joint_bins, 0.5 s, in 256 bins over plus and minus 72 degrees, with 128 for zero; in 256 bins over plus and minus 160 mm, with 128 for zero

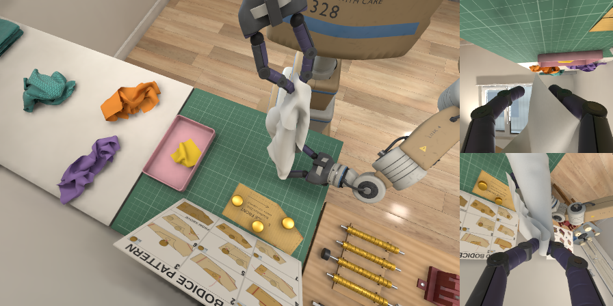R joints 137 34 -92 103 -68 27 64, 426 -119 1210, 37 45 -81, -41 86 29, 0, tips 0 -3 146, 0 11 149. L joints 76 0 -107 39 -19 60 -36, 437 -88 901, -29 -88 -37, 95 -32 0, 32, tips 0 24 146, 0 -24 147. Torso joints 484. Base. Camera 674 -141 1522, -32 -15 -94, -24 97 -7

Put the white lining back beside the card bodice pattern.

128 128 128 128 128 128 128 0 128 128 128 128 128 128 128 128 128 128 128 128 128 33 128 124 128 128 133 128 128 128 128 128
